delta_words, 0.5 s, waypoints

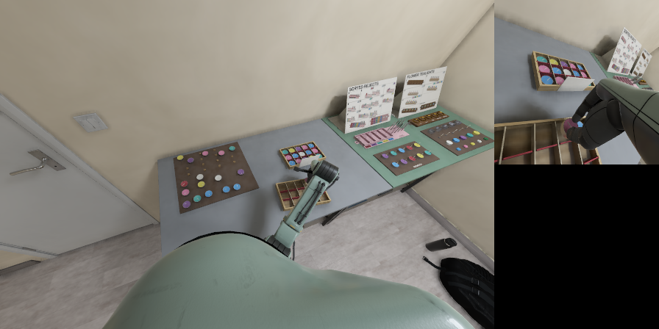R 322 714 466, 0 100 1, 46 -1 89, 3, tips 19 41 149, 21 73 150, 8 53 76, -13 51 67. Base. Head -20 52. Camera 1635, 0 79 62, 100 0 0

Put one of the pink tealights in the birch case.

R right 1 down 8 away 1 tipaway 1 tipright 1 close 3t501511497i502488496m500500500r500500500 B500500500 E500500
